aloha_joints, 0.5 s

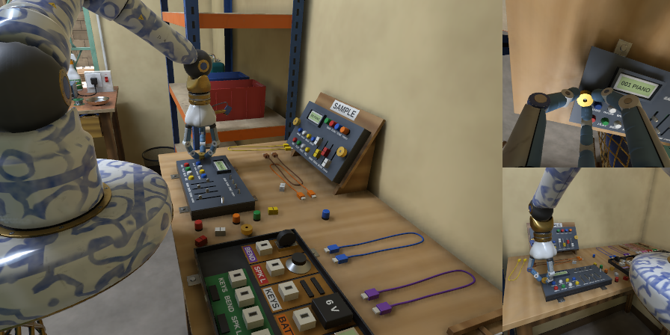R joints -87 60 -49 96 56 52 118, 355 399 50, 0 1 -100, -23 -97 -1, 21, tips 0 -19 146, 13 10 146, -17 11 147. Torso joints 575. Base. Camera 201 -479 426, 30 85 -43, 95 -32 1
[-1.518, 1.043, -0.859, 1.673, 0.983, 0.911, 2.053, 0.15, 0.000, -0.019, 0.146, 0.013, 0.010, 0.146, -0.017, 0.011, 0.147, 0.575, 0.000, 0.000, 0.000]

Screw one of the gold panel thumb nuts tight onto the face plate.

[-1.392, 0.934, -0.652, 1.678, 0.761, 0.793, 1.055, 0.17, 0.000, -0.022, 0.146, 0.015, 0.010, 0.145, -0.017, 0.010, 0.145, 0.574, 0.000, 0.000, 0.000]
